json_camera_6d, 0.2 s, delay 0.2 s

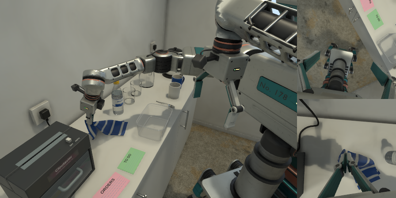R -280 102 874, -28 65 70, 23 -67 71, 2. L 182 33 538, -3 85 53, -34 -51 79, 144. Camera 656, 3 -85 -53
{"right": {"position": [-0.280, 0.102, 0.874], "rotation": [-0.933, -0.359, -0.039, 0.227, -0.668, 0.709], "gripper": 0.002}, "left": {"position": [0.182, 0.033, 0.538], "rotation": [-0.942, 0.154, -0.299, -0.335, -0.507, 0.794], "gripper": 0.144}}

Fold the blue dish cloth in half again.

{"right": {"position": [-0.269, 0.136, 0.849], "rotation": [-0.931, -0.180, -0.319, -0.064, -0.778, 0.626], "gripper": 0.004}, "left": {"position": [0.182, 0.034, 0.538], "rotation": [-0.942, 0.156, -0.299, -0.335, -0.507, 0.794], "gripper": 0.144}}
